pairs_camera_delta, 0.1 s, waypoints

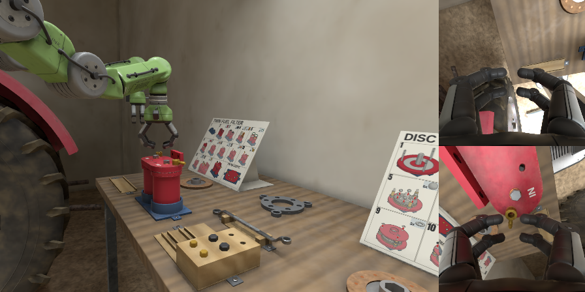R -208 7 896, -3 98 22, -99 0 -16, 24, tips 18 -20 131, 18 20 130, -18 20 130, -18 -20 131. L -368 -95 1180, -2 99 13, 33 13 -93, 15, tips 19 15 131, 18 -16 131, -18 -15 131, -18 16 131. Base. Camera 1109, 2 -99 -14

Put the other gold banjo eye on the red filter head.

R: position x=+2 y=+1 z=+1 rotation rx=-4.1 ry=+4.9 rz=+0.5 grip=+2 thumb thumb_x=+0 thumb_y=-1 thumb_z=+0 index index_x=+0 index_y=+1 index_z=+0 middle middle_x=+0 middle_y=+0 middle_z=+0 ring ring_x=+0 ring_y=-2 ring_z=+0 | L: position x=+0 y=+0 z=+0 grip=+1 thumb thumb_x=+0 thumb_y=+0 thumb_z=+0 index index_x=+0 index_y=+0 index_z=+0 middle middle_x=+0 middle_y=+1 middle_z=+0 ring ring_x=+0 ring_y=-1 ring_z=+0 | base forward=+0 left=+0 turn_left=+0.0
